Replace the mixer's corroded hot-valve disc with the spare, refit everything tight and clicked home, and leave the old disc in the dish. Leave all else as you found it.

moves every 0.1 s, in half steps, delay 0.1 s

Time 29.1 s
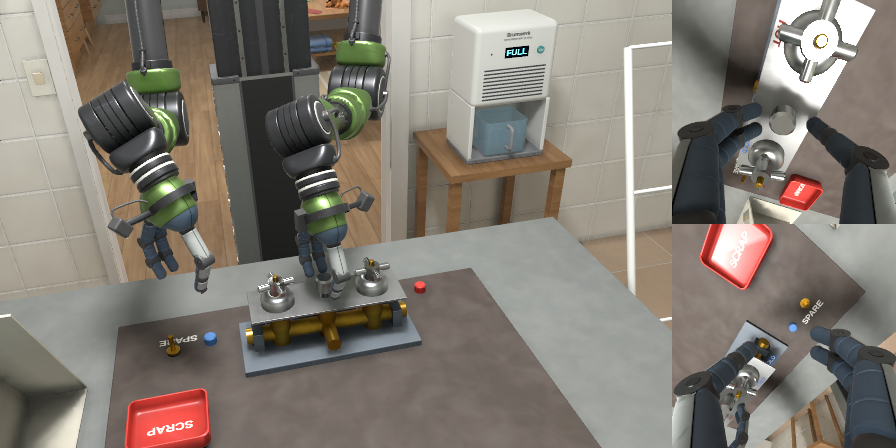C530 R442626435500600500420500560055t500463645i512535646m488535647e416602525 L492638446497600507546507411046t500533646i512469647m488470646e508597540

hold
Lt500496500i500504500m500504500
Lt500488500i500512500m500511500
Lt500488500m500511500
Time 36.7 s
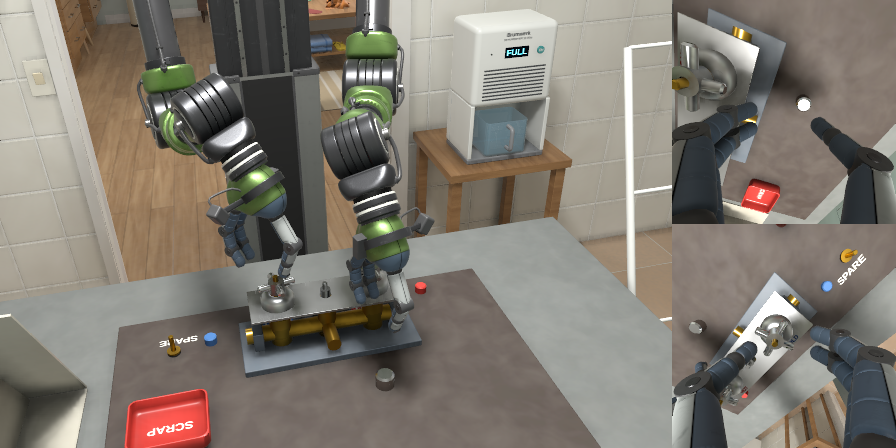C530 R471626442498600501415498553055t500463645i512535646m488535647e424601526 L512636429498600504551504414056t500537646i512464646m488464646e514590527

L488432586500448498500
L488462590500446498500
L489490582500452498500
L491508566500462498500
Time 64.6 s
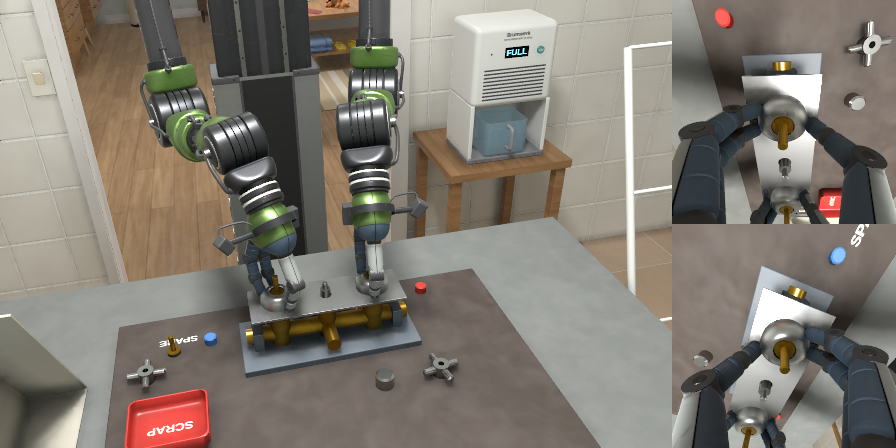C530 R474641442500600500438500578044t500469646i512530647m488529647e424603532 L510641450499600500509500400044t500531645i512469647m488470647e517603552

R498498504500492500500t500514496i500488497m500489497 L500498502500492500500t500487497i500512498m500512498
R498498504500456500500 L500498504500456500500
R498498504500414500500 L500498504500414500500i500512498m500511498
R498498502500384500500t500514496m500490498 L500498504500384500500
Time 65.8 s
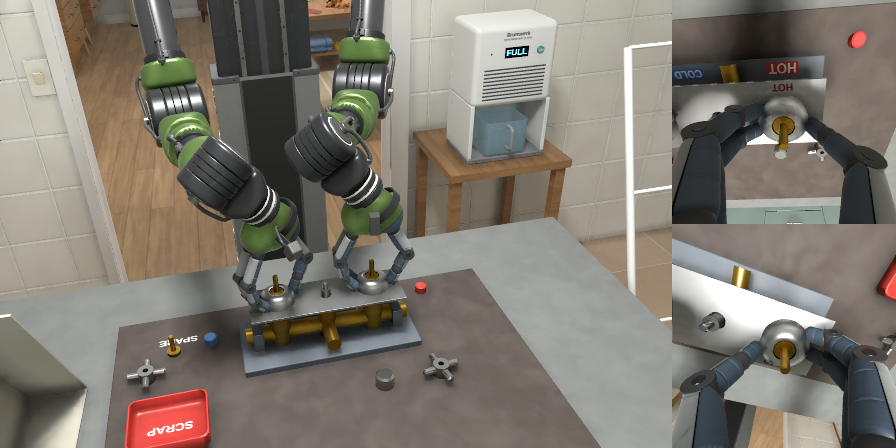C530 R474641443500600499422500437041t500470645i512529646m488528646e428595513 L510641450500600500599500511042t500530645i512471647m488472646e510594534

R502498502500496500500t500499500i500501500m500501500 L498498502500498500500t500501500i500499500m500499500
R500498500500540500500t500498500i500502500m500502500 L500500504500542502500t500502500i500497500m500497500
R500498500500584500500t500497500i500503500m500503500 L500500504500586502500t500502500i500496500m500496500
R500498502500616500500t500496500i500504500m500504500 L500498504498616500500t500503500i500495500m500495500
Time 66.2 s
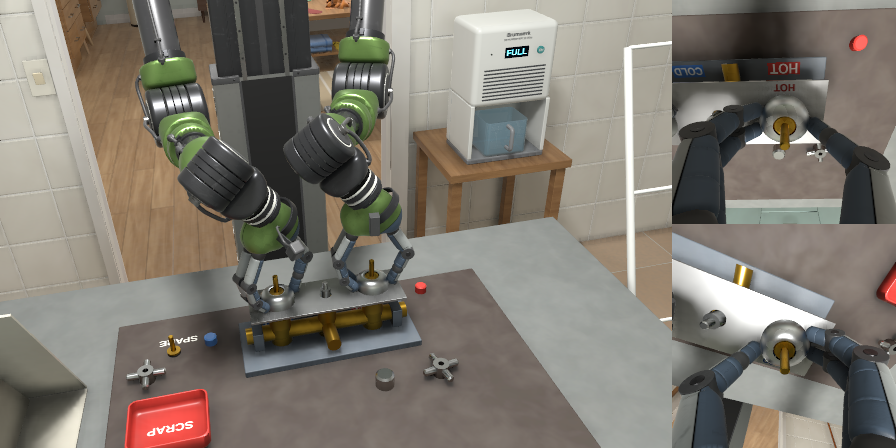C530 R474641442500600500418499443046t500467645i512531647m488530647e429594512 L510641450499600500600501503046t500533645i512469647m488470646e510594533

R500498504500628498500 L500498502498628500500t500504500i500495500m500495500
R500498504498630498500 L500498502498630500500t500504500i500497500
R502498504498630498500i500502500m500502500 L502498502498630500500
R502500502498630498500m500502500 L502498502496630500500t500500501
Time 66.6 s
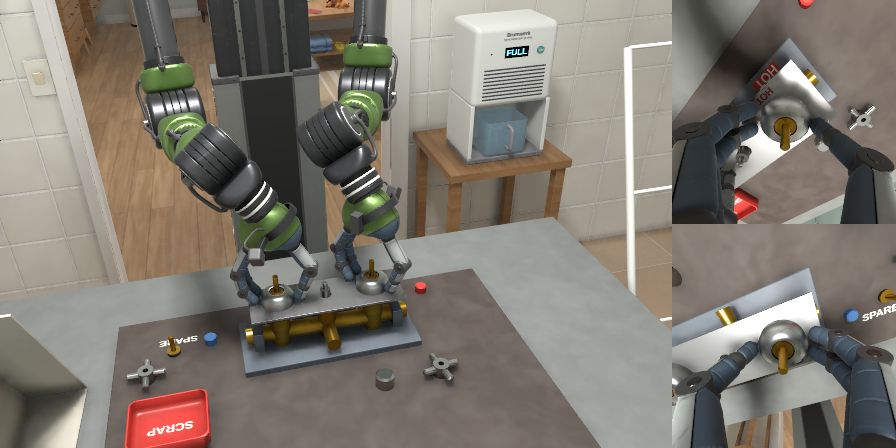C530 R473641442499600501400499506052t500464645i512534647m488533647e425600523 L510641450499600501580502440054t500537645i512465647m488465646e512600544

R502500502498624500500t500504500i500496500m500496500 L502498500496624500500t500496500i500504500m500504500
R502498500496592500500t500505500i500495500m500495500 L502498498496592502500t500490500i500505500
R502498500496554500500i500495500 L500498500496554502500t500495500i500505500m500505500
R500498500498524500500t500505500i500495500m500495500 L500498500498524502500t500495500i500505500m500504500
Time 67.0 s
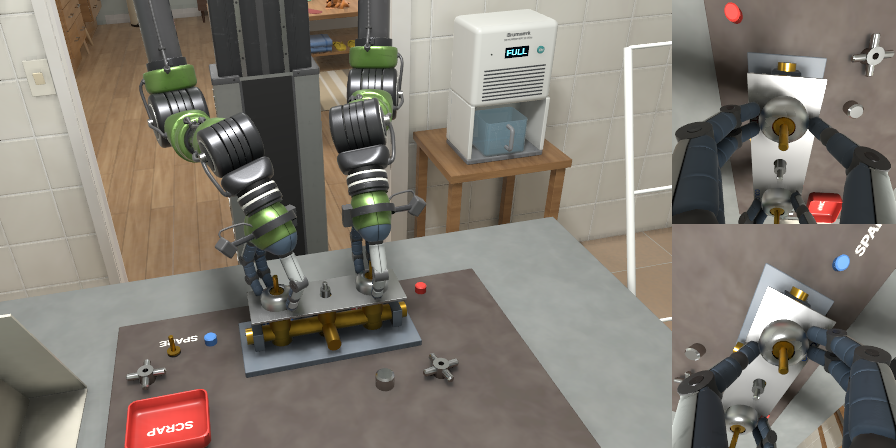C530 R474641442500600500433500574046t500467645i512531647m488531647e424603531 L510641450500600501515501401047t500532645i512468647m488468646e516602551

R500498502500500500500t500501500i500499500m500499500 L500498502500502500500t500501500i500501500m500504500
R500498504500458500500t500505499i500496499m500496499 L500498502500458500500t500495499i500503499m500502500
R500500504500414500500t500510497i500492498m500492498 L500500502500414500500t500490497i500507498m500506499
R500500502500384500500t500514496i500489497m500490497 L500500502500382500500t500485496i500510498m500509498
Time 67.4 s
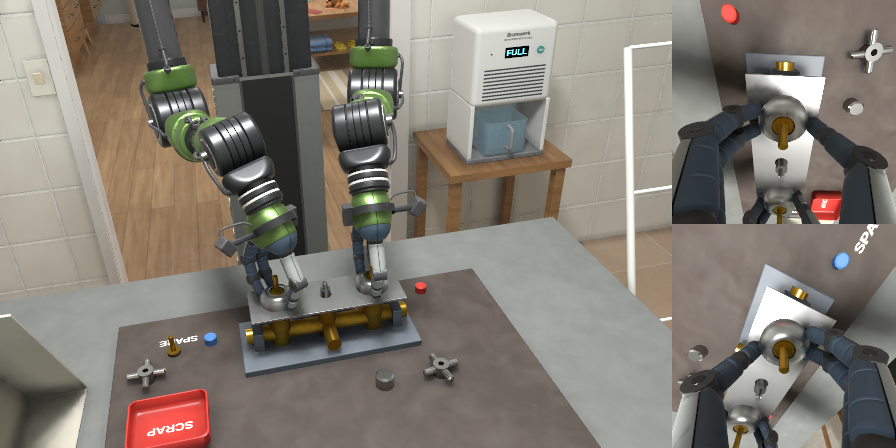C530 R474641442500600500427500569044t500469645i512530647m488529647e424603531 L510641450499600500523500403044t500531645i512470646m488470646e516602552

R498498502500372500500m500491498 L500498502500372500500
R498498502500368500500t500513497i500489498m500490498 L500498504500370498500i500510498m500509498
R500498502500368498500 L498498504500368498500
R500498500500368498500 L498498504502368498500
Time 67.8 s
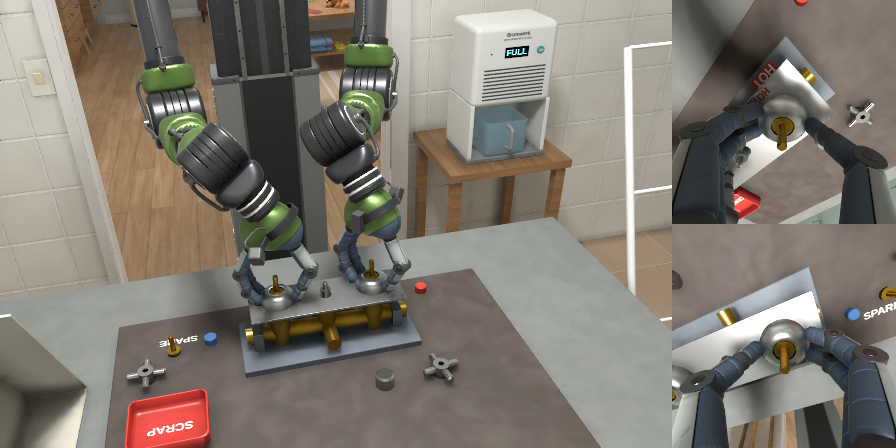C530 R474641443499600500400499509042t500470645i512529646m488529646e425600524 L510641450499600500578501438042t500530645i512471646m488471646e513600545

R500496500502376498500 L498498502502376498500t500486497
R500496500502408500500 L498498502502408498500
R502496500502444500500t500510498i500491498m500492498 L498498502502446500500t500489498i500507499m500506499
R502498502500474500500t500503500i500497500m500497500 L498498504502476500500t500496500i500502500m500502500
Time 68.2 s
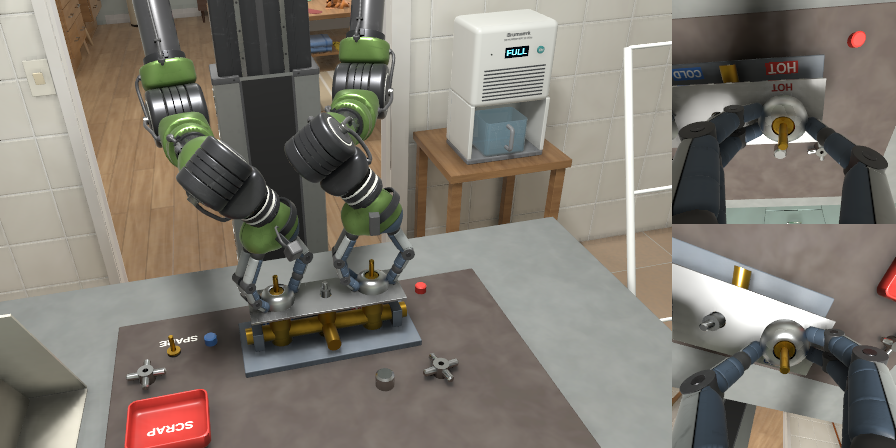C530 R474641443500600500422500437042t500470645i512529646m488529646e428595513 L510641450500600499599500511042t500530645i512471646m488472646e510594534

R502498502500496500500t500499500i500501500m500501500 L498498504500498500500t500501500i500499500m500499500
R502498502500542500500t500498500i500502500m500502500 L498498502500542500500t500502500i500498500m500498500
R502498500500586500500t500497500i500503500m500503500 L498500502500586502500t500503499i500496500m500496500
R500498502500618500500t500497500i500504500m500504500 L500498504500616502500t500503500i500496500m500496500
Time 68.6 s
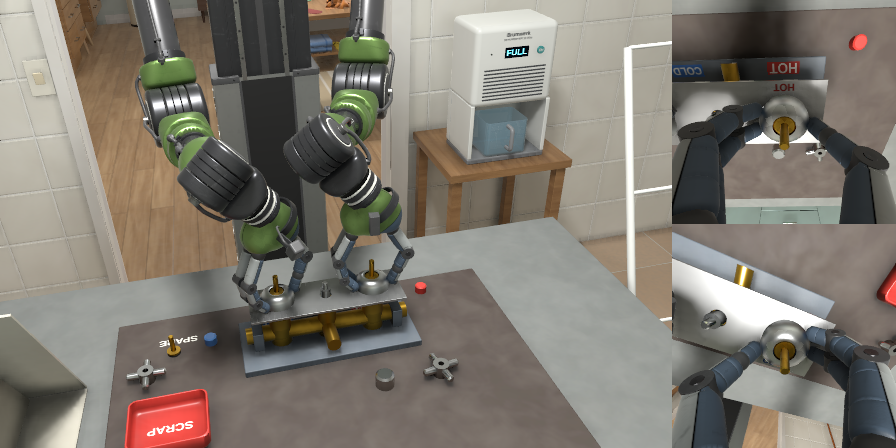C530 R474641442500600499418500443046t500468645i512531647m488531646e429594512 L510641450500600500600500503046t500533645i512469646m488470646e510594533

R500498504500628500500t500498500m500503500 L500498506500628500500
R500498506500630500500t500498500 L500496504498630500500t500502500m500498500
R500498504498630498500m500502500 L500498502498630500500
R500498502498630498500i500501500 L502498500496630500500i500499500m500499500
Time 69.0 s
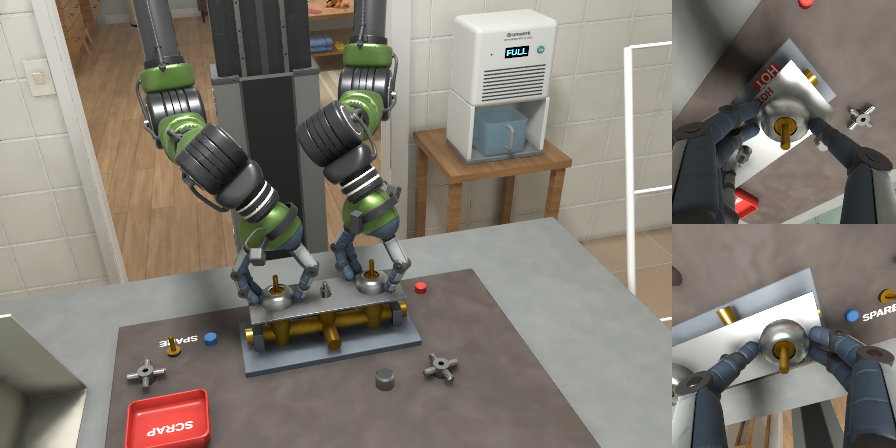C530 R474641443499600501401499516052t500465645i512534647m488534646e425600523 L510641450499600501574502432052t500536645i512466646m488467646e512600544

R500498500498624498500t500504500i500496500m500496500 L502500500496624500500t500496500i500504500m500504500
R502498500498592500500i500495500 L502498500496592502500
R502498500496554500500t500505500m500495500 L502498500496554502500t500495500i500505500
R502498502498524500500t500504500i500495500m500495500 L500498500498524502500t500496500i500504500m500504500
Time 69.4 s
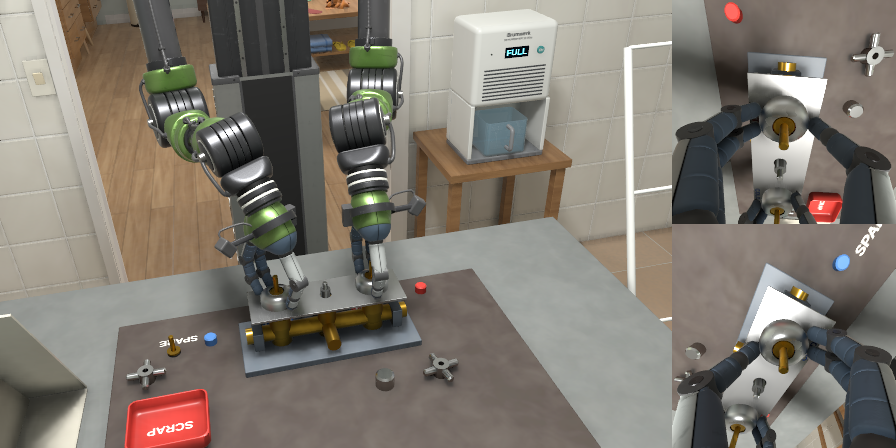C530 R474641442500600500433500574047t500468645i512531647m488531646e424603531 L510641450500600500515500401047t500533645i512469646m488469646e516602552

R500500502t500501500i500499500 Lt500496500i500499500m500499500
Rt500504499i500496499 Lt500498500i500502500m500502500
Rt500509498i500492498m500494499 Lt500493498i500506499m500506499
Rt500514497i500489498m500491498 Lt500488497i500511498m500511498
R498498502500492500500t500513497i500490498 L500500502500492500500t500488497i500511498
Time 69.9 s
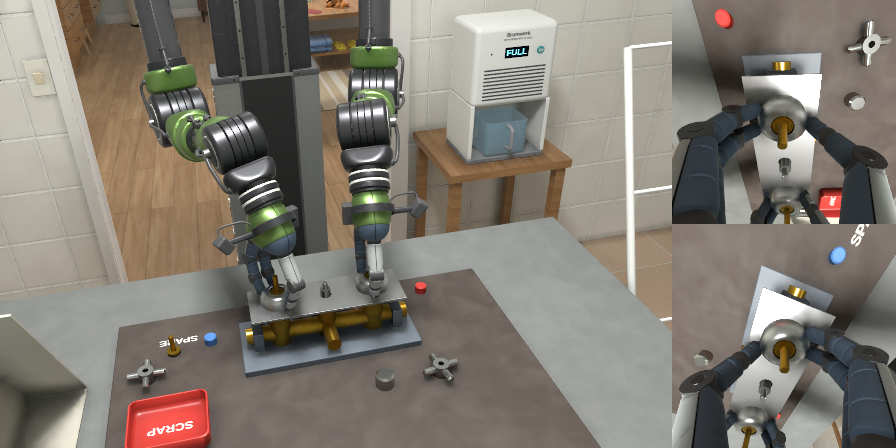C530 R474641442501600500438500578043t500469645i512530646m488529647e424603532 L510641450499600500509500400044t500530645i512469646m488470646e517603552

R498498504500456502500t500514497i500488498m500490498 L500500504500456500500t500487497i500512498m500511498
R498500504500414502500t500513497 L498498504500414500500
R498500502500384500500 L498498502500384500500
R498498502500372498500 L498498502500372498500i500510498
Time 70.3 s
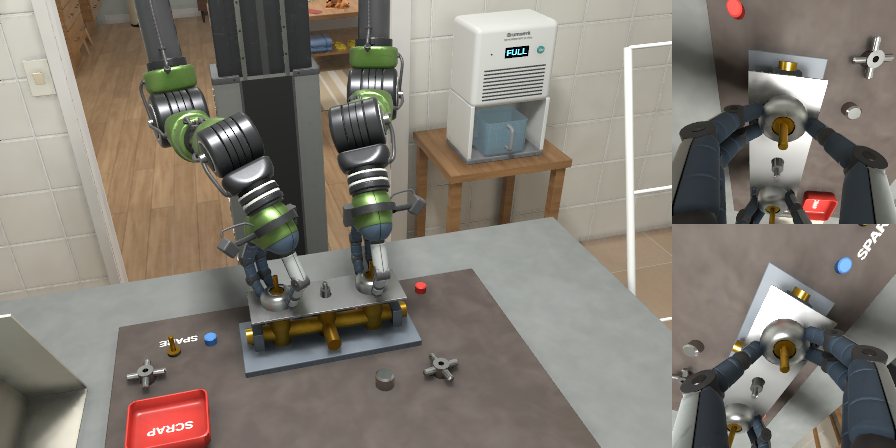C530 R474641442499600500422499563041t500470645i512529647m488528646e424602530 L510641450499600500531501405042t500530645i512471646m488472646e516602551

R498498502500368498500 L498500502500368498500
R500498500500368498500 L498498502502368498500
R500498500500368498500 L498498502502368498500
R500498500500374498500 L498498502502376498500
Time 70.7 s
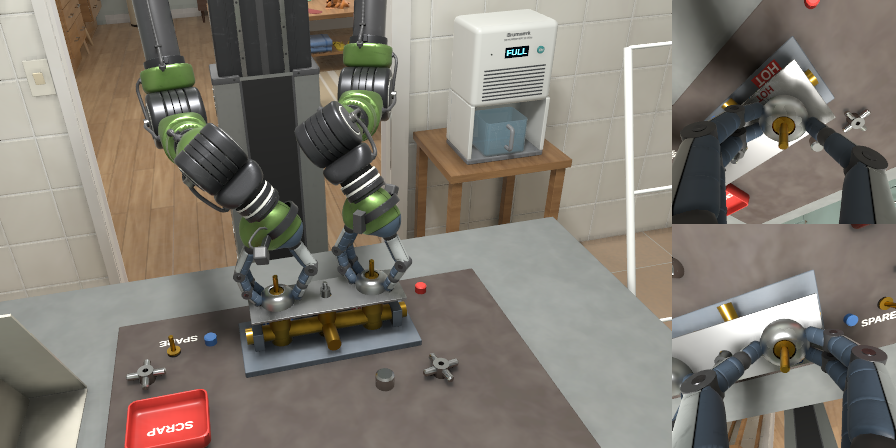C530 R474641443499600499401499490041t500470645i512529647m488528646e425599521 L510641450499600500589501455041t500530645i512471646m488472646e512599542

R500498500502406498500 L498498502502408498500
R502498500502442500500t500510498i500491498m500493498 L498498502502444500500t500490498i500507499m500507499
Rt500503499i500497499m500498499 Lt500497500i500503500m500502500
R502498502500496500500t500499500i500501500m500501500 L498498502500498500500t500501500i500499500m500499500
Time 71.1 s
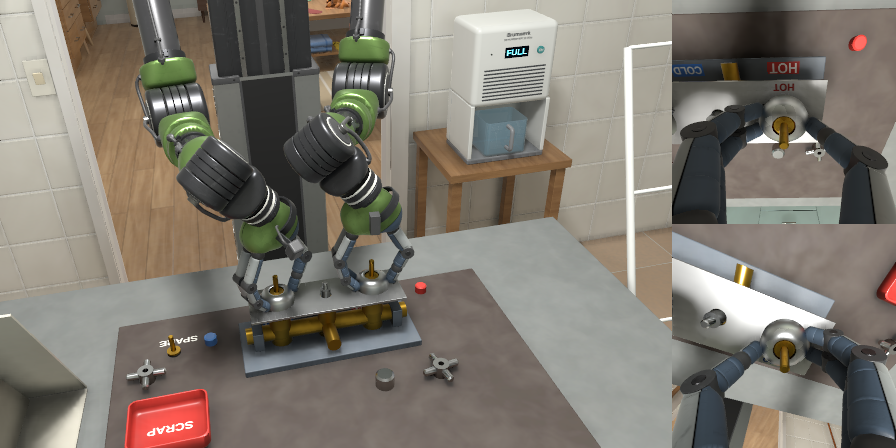C530 R474641443500600500424500435041t500470645i512529647m488528646e429594512 L510641450500600500599500513042t500530645i512471646m488472646e510594533

R502498502500540500500t500498500i500502500m500502500 L498500502500540500500t500502500i500498500m500498500
R500500500500584500500t500497500i500503500m500503500 L498500504500584500500t500503500i500496500m500496500
R500500502500616500500t500496500i500504500m500504500 L498500504500616500500t500503500i500495500m500495500
R500498504500626500500t500496500i500505500m500505500 L500498504500628500500t500504500i500495500m500495500
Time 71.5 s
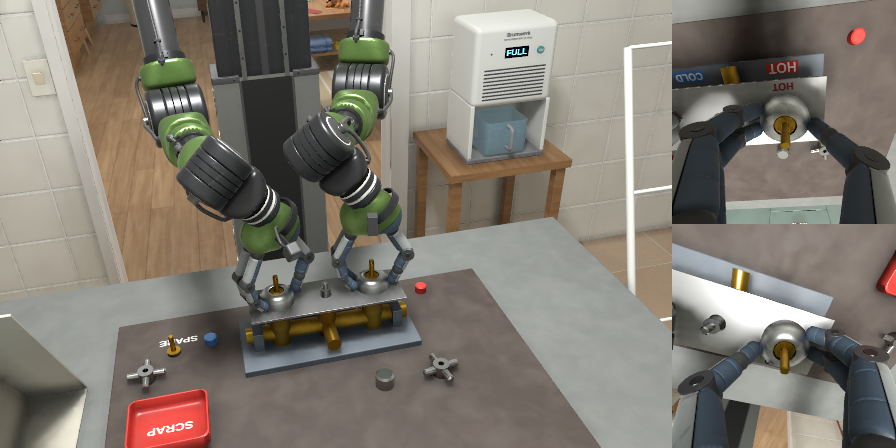C530 R474641442500600500413500450047t500467645i512531647m488531646e428595514 L510641450500600500600501495047t500534645i512469647m488470647e510595535

R500498504498630498500i500503500 L500498504498630500500t500503500i500497500
R502498504498630498500t500499500 L502498502498630500500
R502498502498630498500 L502498502496630502500t500499500
R502498502498624500500t500504500i500496500m500496500 L502498500496624502500t500496500i500504500m500504500
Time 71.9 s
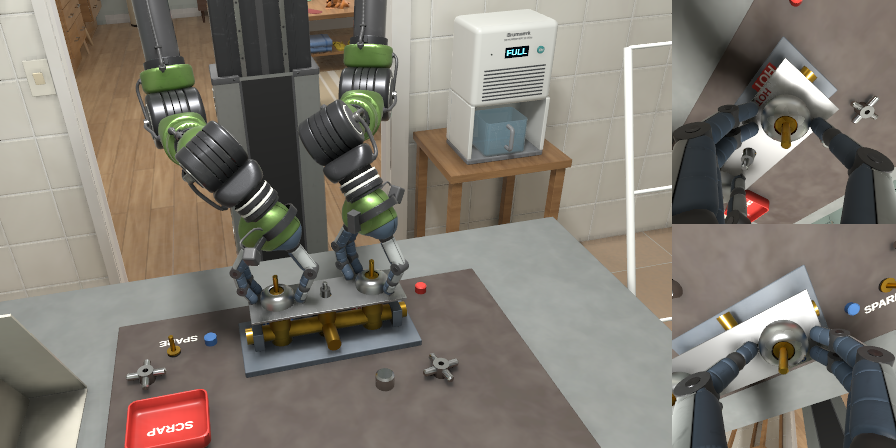C530 R473641442499600501401499516054t500463645i512535647m488535646e424601525 L510641450500600501574501433055t500537645i512465647m488466646e513601547

R502498500496592500500i500495500m500495500 L502498500496592502500t500495500i500505500m500505500
R502498502496554500500t500505500i500495500 L502498500496556500500t500495500i500505500
R500498502498524500500t500504500i500495500m500495500 Lt500495500i500505500m500505500
R498500502500502500500t500504500i500495500m500495500 L500500502500500500500t500495500i500501500m500501500
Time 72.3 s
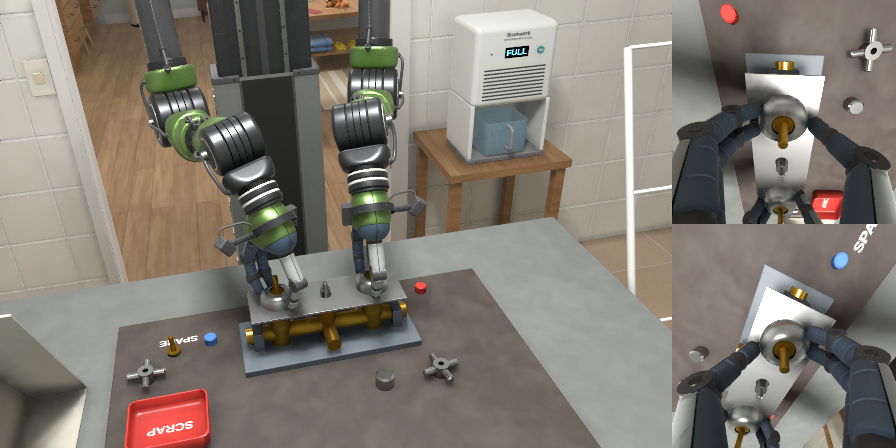C530 R474641442500600500435500576047t500467645i512531647m488531646e424603531 L510641450500600500513500401047t500533645i512469647m488469647e516602552

R498500502500458500500t500501500i500499500m500499500 L500500502502458500500t500499500i500502500m500501500
R498500502500414502500t500505499i500496499m500497499 L500500502502414500500t500494499i500506499m500505499
R500500502500384500500t500511498i500492498m500494499 L500500502500384500500t500489497i500510498m500509498
R500498500500372500500t500514496i500490497m500491498 L500498502500372500500t500486496i500510498m500510498
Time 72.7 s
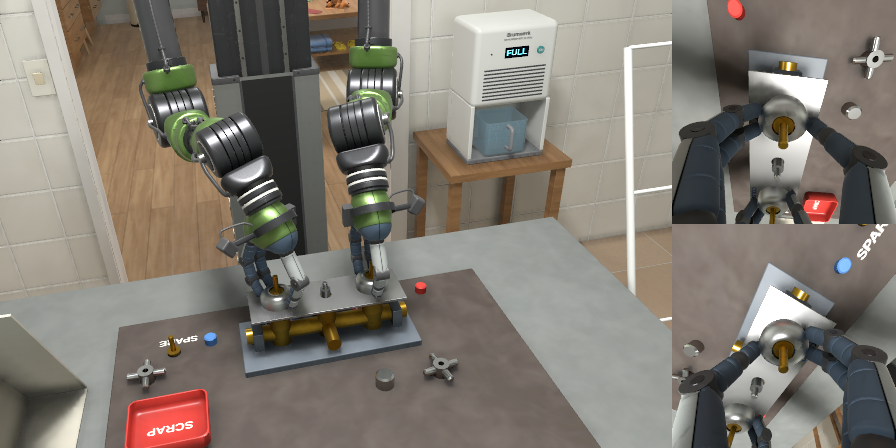C530 R474641443500600500422500563044t500468645i512529647m488529646e424602530 L510641450499600501531501405044t500531646i512470647m488470647e516602551

R500498502500368498500 L500498502500370500500t500485496i500511497m500510498
R500496502500366498500t500514497i500489498m500490498 L498498502500368498500
R500496500500366498500 L498496504500368498500
R500496500500374498500 L498496504502376498500
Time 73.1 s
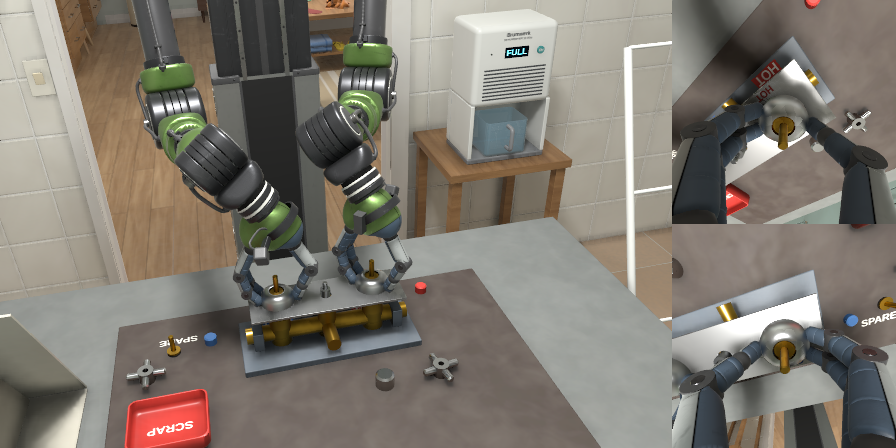C530 R474641443499600499401499489041t500470645i512529646m488528646e425599521 L510641450499600500589501455041t500530645i512472646m488472646e512599542

R502496500502406498500i500488497 L498496504502408498500
R502496502502444498500t500510498i500491498m500492499 L498496502502446500500t500489498i500508499m500507499
R502496502502474500500t500503499i500497499m500497499 L498496504502476500500t500496500i500503500m500502500
R502496502500496500500t500499500i500501500m500501500 L498496504500498502500t500501500i500499500m500499500
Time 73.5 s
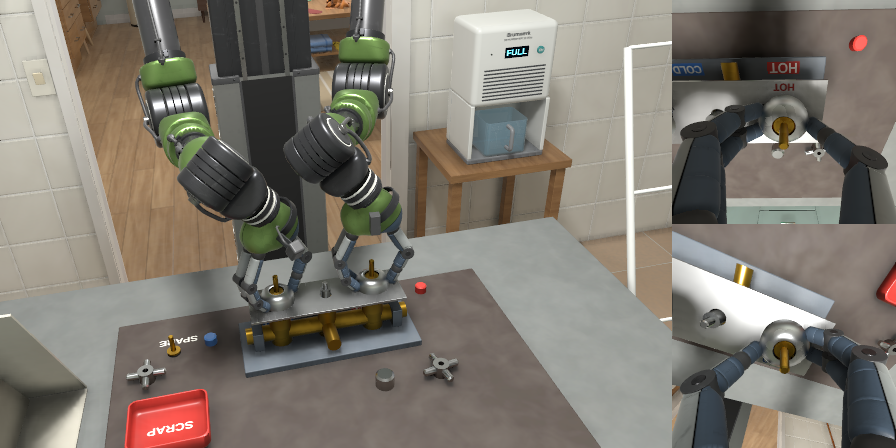C530 R474641442500600499422500437041t500470645i512529647m488528646e429594512 L510641450500600499599500511041t500530645i512472646m488472646e510594533

R502498502500540500500t500498500i500502500m500502500 L498498504500542502500t500502500i500498500m500498500
R502498502500586500500t500497500i500503500m500503500 L498500502500586502500t500503500i500496500m500496500
R500498502500616500500t500496500i500504500m500504500 L498498502500618500500t500503500i500495500m500495500
R500498504500628498500i500504500 L500498504498628498500t500504500m500494500
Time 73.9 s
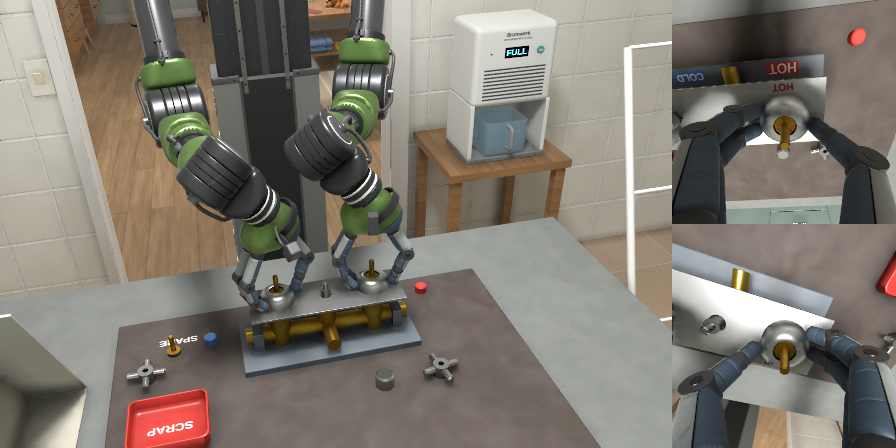C530 R474641442500600500418500443046t500468645i512531647m488530646e428596514 L510641450499600500600501503046t500533646i512470647m488471646e510595536

R500498504498630498500i500503500m500503500 L500498504498630498500i500497500m500496500
R500498502498630498500m500502500 L502498502498630500500i500498500
R502498502498630500500 L502498500498630502500t500500499
R502498500498624500500t500504500i500496500m500496500 L502498500496624502500t500496500i500504500m500504500
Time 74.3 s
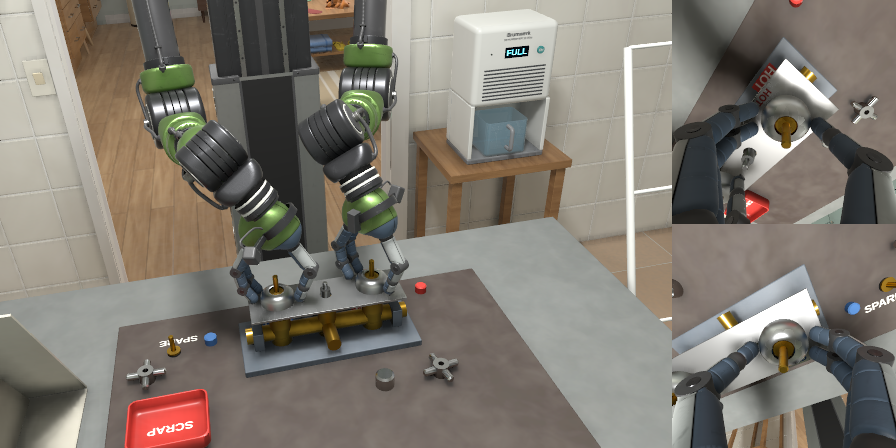C530 R473641443500600500403500526053t500464645i512535647m488534646e424601526 L510641450500600501567501426055t500537646i512466647m488465646e513601547

R502498500498592500500i500495500 L502498500496592502500t500495500i500505500m500505500
R502498502496554498500t500505500i500495500m500495500 L500498500496556502500i500505500
R500498502498524500500t500504500i500495500m500495500 Lt500495500i500505500m500505500
Rt500504500i500495500 L498500502498508500500t500495500i500504500m500505500
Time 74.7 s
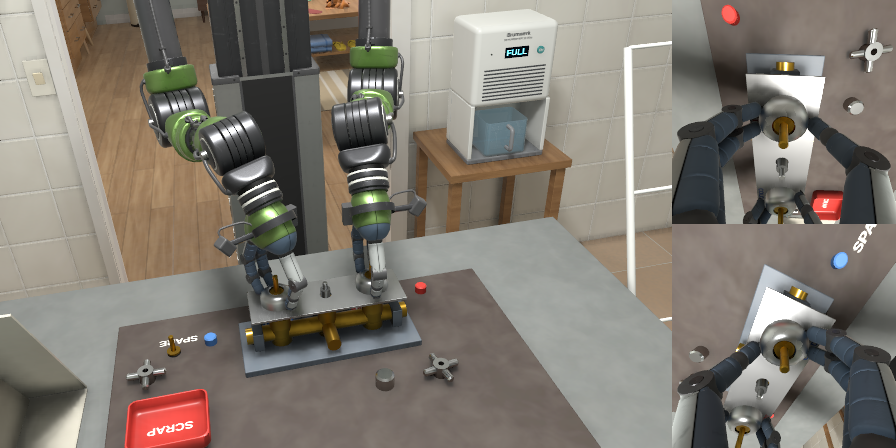C530 R474641442500600500435500576046t500468645i512531647m488531646e424603531 L510641450500600500513500401047t500533645i512469647m488469647e516602552

Rt500503500i500498500m500498500 Lt500499500i500501500m500501500
Rt500508499i500494499m500495499 Lt500495499i500505499m500504499
Rt500513497i500491498m500491498 Lt500490497i500509498m500508498
R500500502500492500500t500513496i500490497 L500500502500492500500t500487496i500511497m500510497
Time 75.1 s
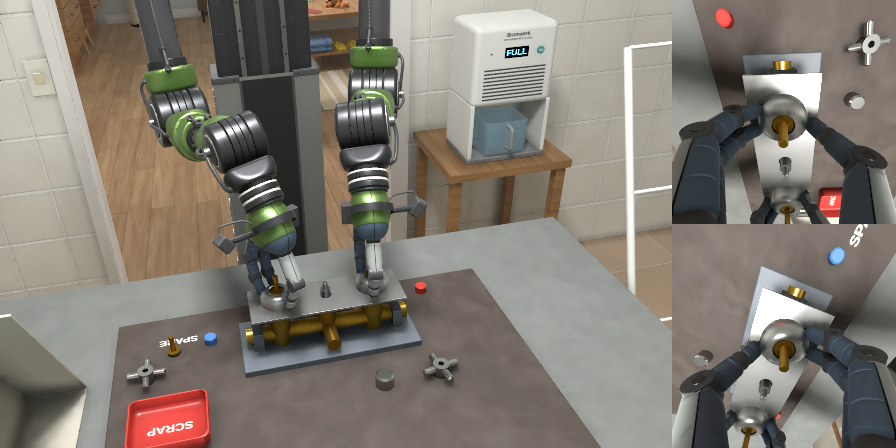C530 R474641442500600500438500578043t500469645i512530647m488529647e424603532 L510641450500600500509500400044t500531646i512470647m488471647e517603552

R498500502500456500500t500515496i500488497m500489498 L502498502502456500500
R498500504500414500500 L502498502502414500500t500487497i500512497m500510498
R498498504500384500500t500514497 L502498502500384500500
R498498502500372500500 L500498502500372500500
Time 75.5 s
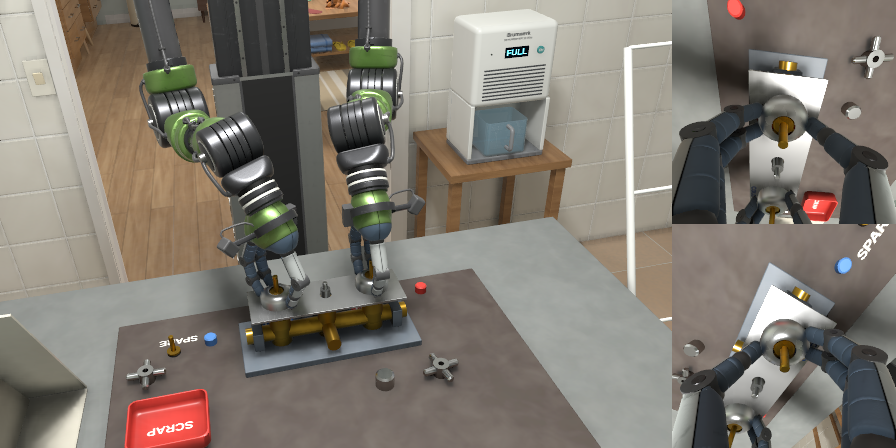C530 R474641442500600500422500563041t500470645i512529647m488528646e424602530 L510641450499600501531501405041t500530645i512471646m488472646e516602551

R498498502500368500500 L500498502500370498500
R500498502500368498500 L500498502500370498500
R500498500500368498500 L500498504500370498500
R500498500502374498500 L500498504502376500500
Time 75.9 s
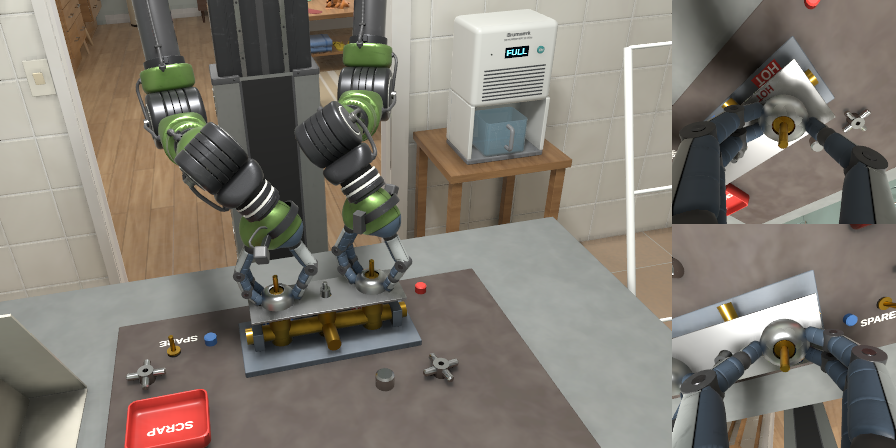C530 R474641443499600499400499499041t500470645i512529647m488528647e425599521 L510641450499600500584501446041t500530645i512471646m488472646e512599542

R502498502502406498500 L500498504502408500500
R502498502502444500500t500511497i500491498m500493498 L500498502502446500500t500490498i500508499m500507499
R502498502500474500500t500504499i500497499m500497499 L498498504502476500500t500497500i500503500m500502500
R502498502500496500500t500499500i500501500m500501500 L498498504500498500500t500501500i500499500m500499500
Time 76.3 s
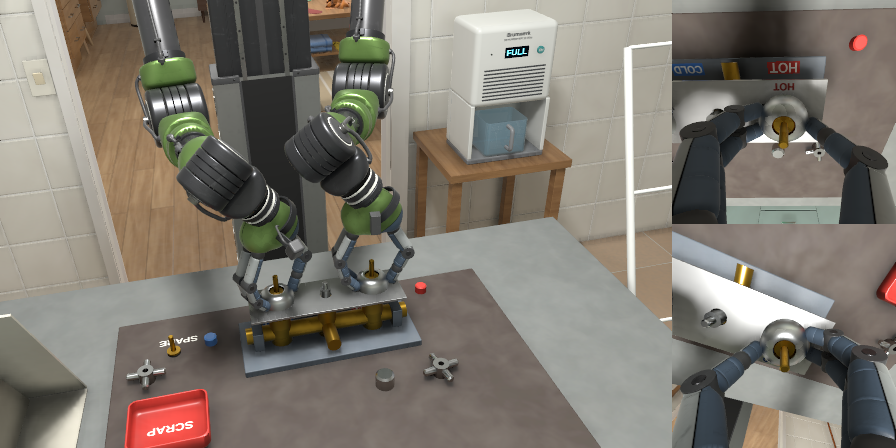C530 R474641443500600500422500437041t500470645i512529647m488528647e429594512 L510641450500600499599500511041t500530645i512471646m488472646e510594533

R502498502500540500500t500498500i500502500m500502500 L498498504500542500500t500502500i500498500m500498500
R502500500500584500500t500497500i500503500m500503500 L498500502500586502500t500503500i500496500m500497500
R500500502500616500500t500496500i500504500m500504500 L500498502500618502500t500504500i500496500m500496500
R500498504500628500500t500496500i500504500m500505500 L500498504498628500500
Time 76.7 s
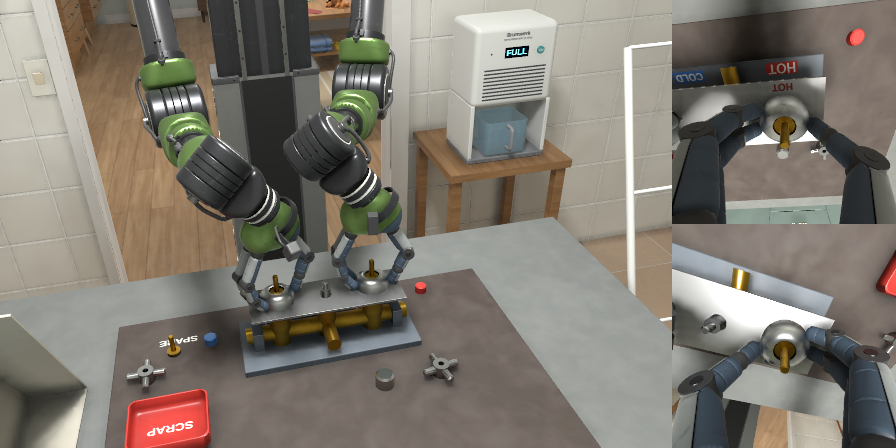C530 R474641442500600500413500450047t500467645i512531647m488531647e428596514 L510641450499600500600501495047t500533645i512469647m488470646e510595535

R500498504498630498500i500503500 L502498504498630500500
R502498504498630498500t500499500 L502498502496630500500m500498500
R502498502498630498500 L502498500496630500500i500499500m500498500
R502498500498624500500t500504500i500496500m500496500 L500498498496624500500t500496500i500504500m500504500
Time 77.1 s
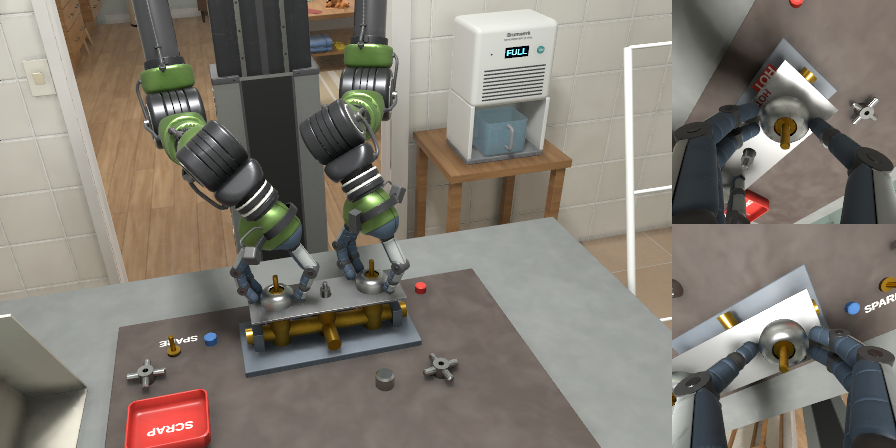C530 R474641443500600501403499526054t500464645i512535647m488535646e424601525 L510641451499600502567502426052t500536645i512466647m488467646e513601547

R502498500496592500500i500495500m500495500 L500498498496592500500t500495500i500505500
R502498502496554500500t500505500 L500498500496556502500
R500498502498524500500t500504500i500495500m500495500 Lt500495500i500505500m500505500
R498498502500502500500t500504500i500495500m500495500 L500498502498502502500t500498500i500501500m500500501
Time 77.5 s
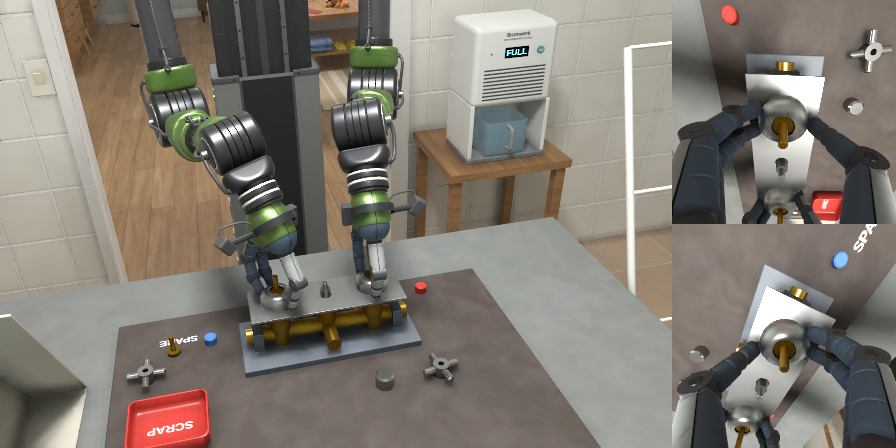C530 R474641442500600500433500574048t500467645i512532647m488532647e424603531 L510641450500600501516501401046t500533645i512469647m488469646e516602552

R498500502500458500500t500502500i500498500m500499500 L502498502500458500500t500495499i500504499m500504499
R498500502500414502500t500507499i500495499m500496499 L502498502502414500500t500491498i500508498m500508498
R500498502500382500500t500512497i500491498m500493498 L500498502502384500500t500487496i500511497m500511497
R500496502500372500500t500514497i500490498m500491498 L500498502500372498500i500510498
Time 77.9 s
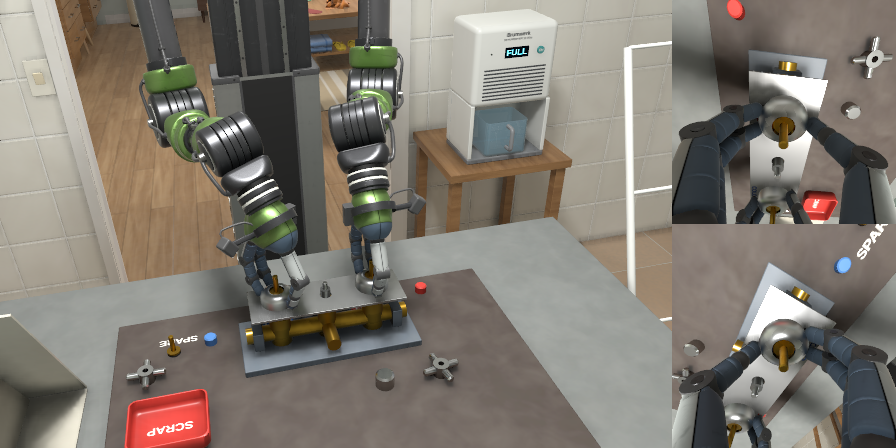C530 R474641443500600500422500563044t500468645i512529647m488529647e424602530 L510641450499600500531501405043t500531645i512471646m488471646e516602551

R500496502500368498500t500515496i500489497m500490498 L500496502500370498500t500486497i500511498m500510498
R500496502500368498500t500514497 L500496502500368498500m500510498
R500494500500368498500 L498496502500368498500
R500494500500374498500 L500496502500376498500i500510498
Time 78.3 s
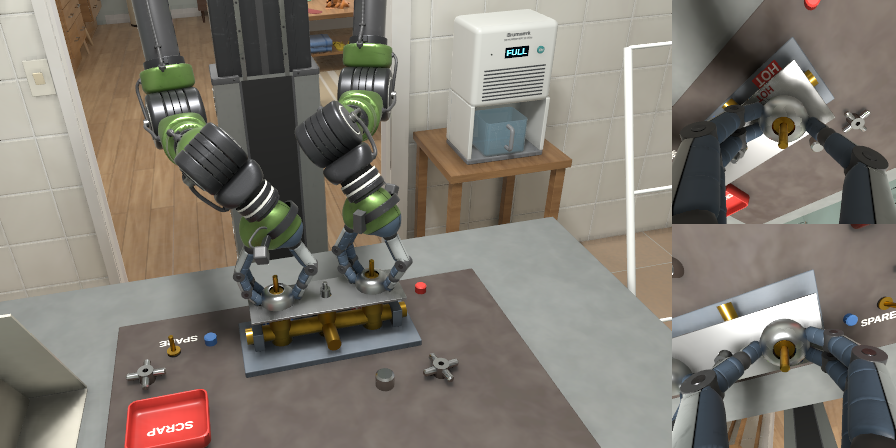C530 R474641443499600499401499489041t500470645i512529646m488528646e425599521 L510641450499600500589501455042t500530645i512471646m488472646e512599542

R502494500502406498500 L500494502500408498500
R502494502502442500500 L500494502502446500500
R502492502502478500500 L500492502
R502490502500500500500 L500492502500498502500
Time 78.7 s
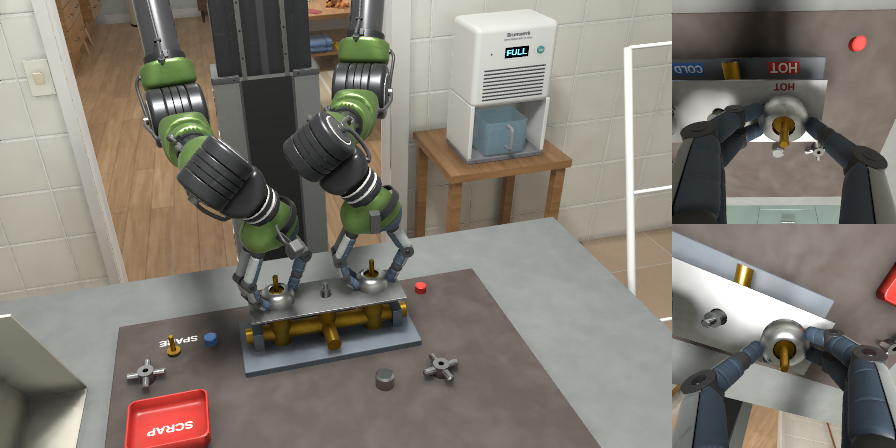C530 R474641443500600500424500435041t500470645i512529646m488528646e429594512 L510640450500600500599500514041t500530645i512471647m488472646e510594533

hold
R502494502
hold
L500498502
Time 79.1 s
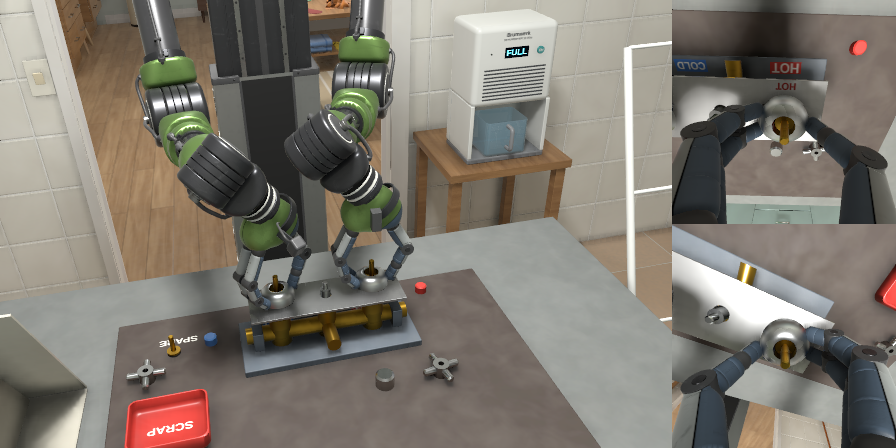C530 R474640443500600500424500435041t500470645i512529646m488528646e429594512 L510639450499600500599501515042t500530645i512471647m488472646e510593532

hold
R500494502500502500500 L500494502
R500480502500508500500 L500482502500506500500
R500464502500514500500 L500464502500514500500
R502446502500522500500 L500444502500524500500
R502434500500526500500 L500428504500530500500
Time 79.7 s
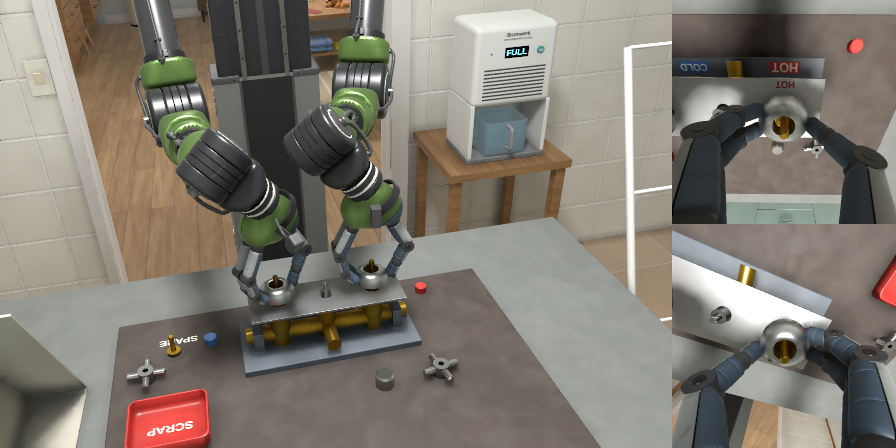C530 R474637443500600500422500438041t500470645i512529646m488528646e429594512 L510637450499600500599501511041t500530645i512471647m488472646e510594532

R500434496500526500500 L508430504500530498500
R500444488500522500500 L518442503500526498500
R501466476500514500500 L532470503500518500500
R501492464500510500500 L544496502500516500500
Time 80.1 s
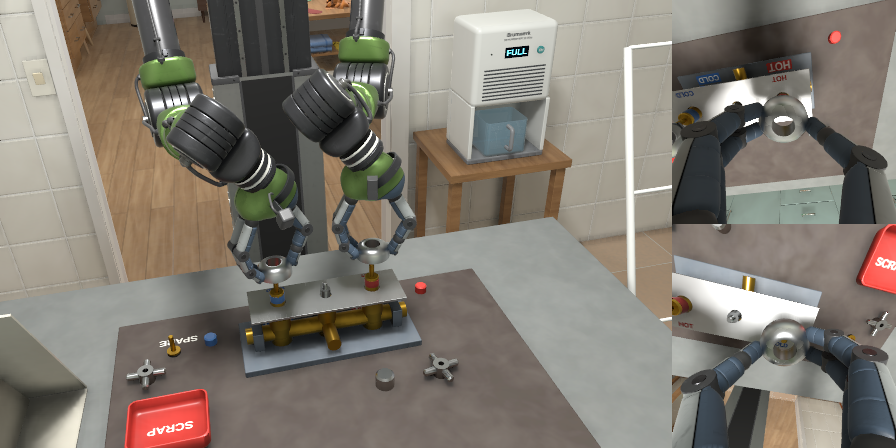C530 R474626441500600500413500450041t500470645i512529646m488528646e429594511 L511625450500600500600500494041t500530645i512471647m488472646e510594533

R502524452500516500500 L556526502500528500500
R502548442500528500500 L564546505500544500500
R503570436498544500500 L570560505500556500500
R501584432498554500500 L570568507498562500500
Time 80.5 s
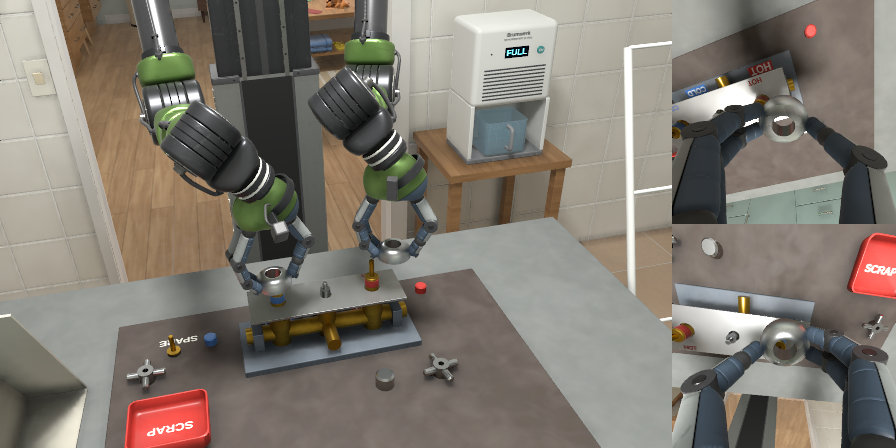C530 R474629433500600501408500460041t500470645i512529646m488528646e429591506 L520628450500600501597501477041t500530645i512471647m488472646e514596537

R501592430498560500500 L568578507498564500500
R501594428498562500500 L566588505498566500500
R503594432498560500500 L562598505498562500500
R501592438498554500500 L556604504498556500500
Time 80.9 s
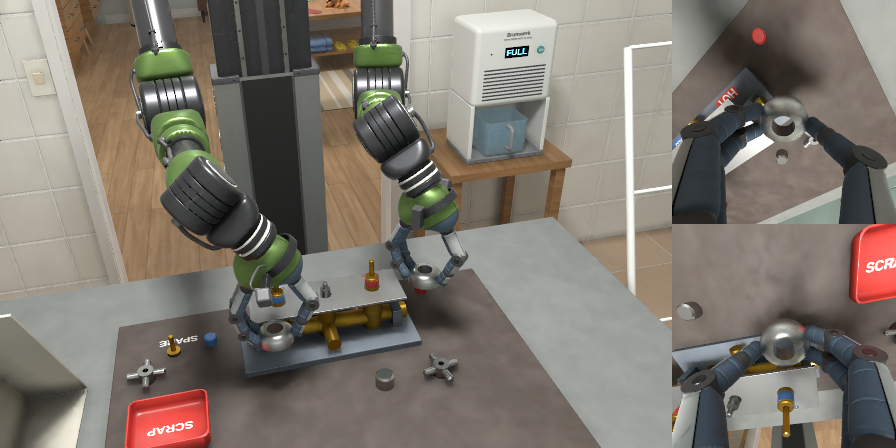C530 R475642422500600501401500488041t500470645i512529646m488528646e430587501 L531640451499600501584501446041t500530645i512471647m488472646e519600546

R500582456496540500500 L542598504498542500500
R499568474496526500500 L526584503496526500500
R498548490 L510556504
R498528498 L502532504498504500500
